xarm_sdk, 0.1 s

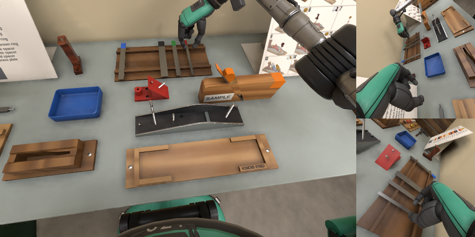R 644 -129 841, 1 -1 -100, 1 100 -1, 8, tips 15 30 125, 16 63 125, 6 44 74, -10 40 66, -22 39 60. L 474 403 970, 1 0 -100, -35 94 -1, 16, tips 15 -25 125, 15 -68 125, 7 -43 74, -10 -41 66, -21 -39 60. Base. Camera 167 -11 1196, 48 -9 -87, -14 -99 3
right.set_servo_cartesian([644.0, -128.6, 840.8, -179.3, 0.4, 179.2])
right.set_gripper_position(72)
right.move_thumb(14.8, 30.3, 124.5)
right.move_index(15.6, 63.0, 125.0)
right.move_middle(6.5, 43.9, 74.1)
right.move_ring(-10.1, 40.0, 65.8)
right.move_little(-21.6, 39.1, 59.6)
left.set_servo_cartesian([473.6, 403.5, 970.0, -179.6, 0.5, -159.8])
left.set_gripper_position(138)
left.move_thumb(15.3, -25.1, 124.7)
left.move_index(15.0, -68.3, 125.3)
left.move_middle(6.6, -43.2, 73.7)
left.move_ring(-9.7, -40.6, 66.5)
left.move_little(-21.1, -39.4, 59.5)
base.move(0.0, 0.0, 0.0)

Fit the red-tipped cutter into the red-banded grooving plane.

right.set_servo_cartesian([644.1, -128.4, 838.8, -179.3, 0.5, 179.2])
right.move_thumb(14.7, 30.4, 124.5)
right.move_index(15.4, 63.2, 125.0)
right.move_ring(-10.2, 39.9, 65.7)
right.move_little(-21.7, 39.1, 59.3)
left.set_servo_cartesian([473.5, 403.5, 970.0, -179.6, 0.5, -159.8])
left.set_gripper_position(132)
left.move_thumb(15.4, -24.4, 124.7)
left.move_index(14.8, -68.2, 125.3)
left.move_middle(6.5, -42.9, 73.5)
left.move_ring(-9.7, -40.1, 65.9)
left.move_little(-20.9, -39.5, 59.5)
